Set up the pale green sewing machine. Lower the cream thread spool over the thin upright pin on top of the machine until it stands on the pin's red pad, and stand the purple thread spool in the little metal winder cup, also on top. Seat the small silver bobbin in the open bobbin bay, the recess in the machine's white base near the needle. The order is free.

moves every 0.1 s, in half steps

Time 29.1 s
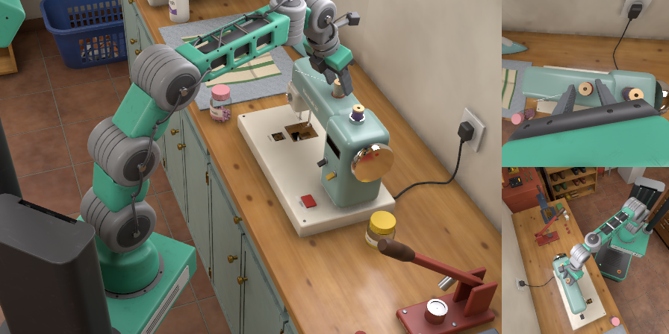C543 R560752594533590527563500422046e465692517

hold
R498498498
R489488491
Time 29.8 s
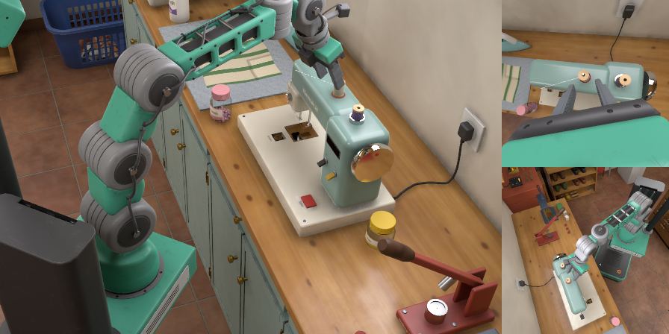C543 R551742588534590527563500422046e458688512

R450438459
R458452466500500502500
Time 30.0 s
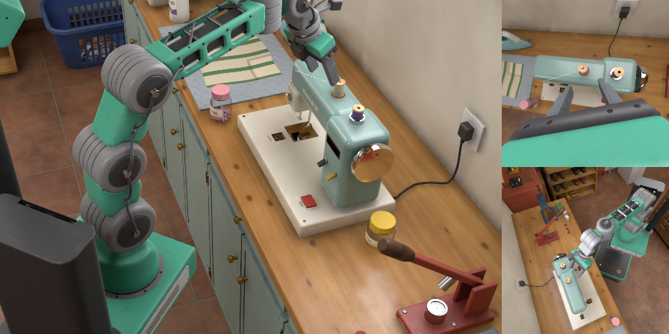C543 R547736584534590527563500422063e453686508

R466460472
R477472481
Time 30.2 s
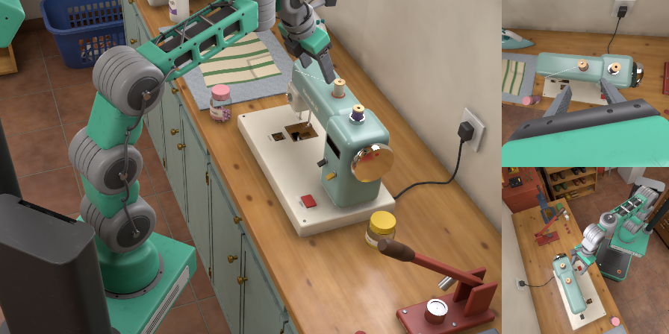C543 R544732581533590527563500422066e450685505

R485482487
hold
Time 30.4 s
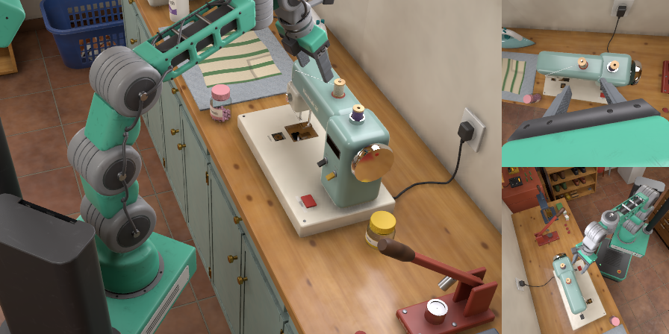C543 R542731580533590527563500422066e449684504

hold
R500500500
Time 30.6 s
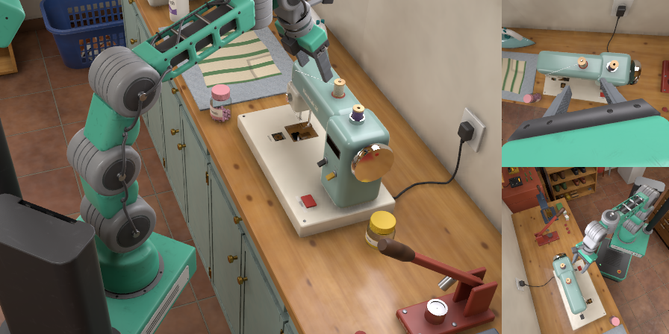C543 R542731580533591527563500422066e449684504

hold
hold
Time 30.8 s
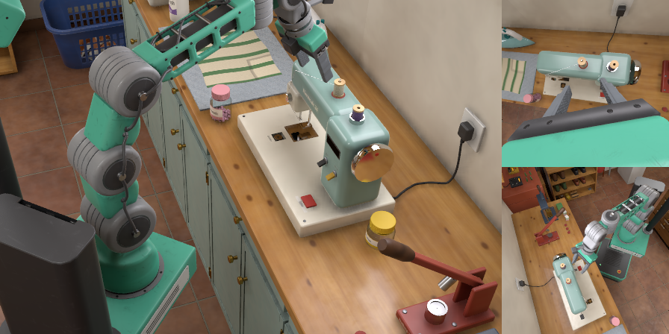C543 R542731580533591527563500422066e449684504

hold
hold
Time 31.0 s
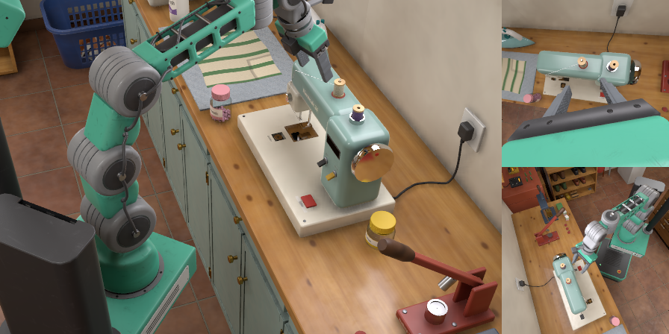C543 R542731580533591527563500422066e449684504

hold
hold
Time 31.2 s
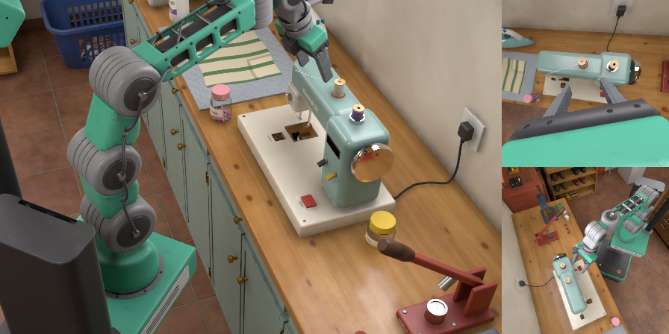C543 R542731580533591527563500422066e449684504

hold
hold
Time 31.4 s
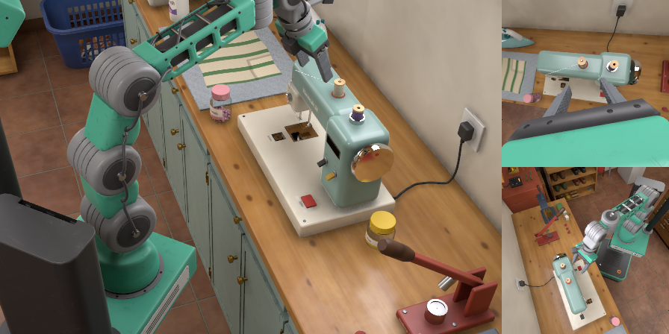C543 R542731580533591527563500422066e449684504

done
